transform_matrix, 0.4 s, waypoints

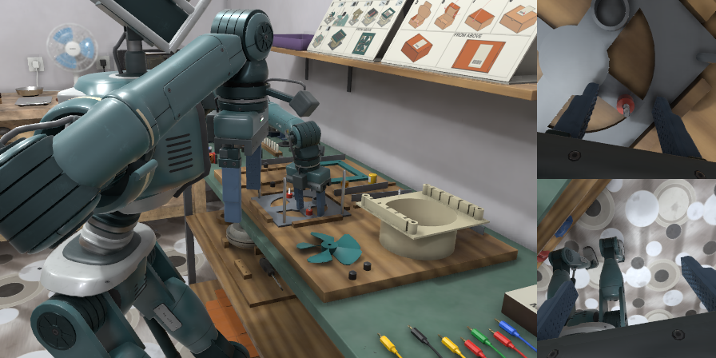R 300 -268 1099, 0 0 -100, 0 -100 0, 110. L 340 315 847, 8 14 -99, 85 -52 -1, 58. Base. Camera 441 -858 1333, -17 93 -33, 98 18 1
right matrix: 1.000 0.000 0.000 0.300 0.000 -1.000 0.000 -0.268 0.000 0.000 -1.000 1.099; gripper: 0.110
left matrix: 0.513 0.855 0.078 0.340 0.843 -0.519 0.140 0.315 0.160 -0.006 -0.987 0.847; gripper: 0.058
base: 0.000 0.000 0.000

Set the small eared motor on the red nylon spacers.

right matrix: 1.000 0.000 0.000 0.299 0.000 -1.000 0.001 -0.268 0.000 -0.001 -1.000 1.099
left matrix: 0.765 0.637 0.092 0.399 0.632 -0.771 0.081 0.328 0.123 -0.003 -0.992 0.963
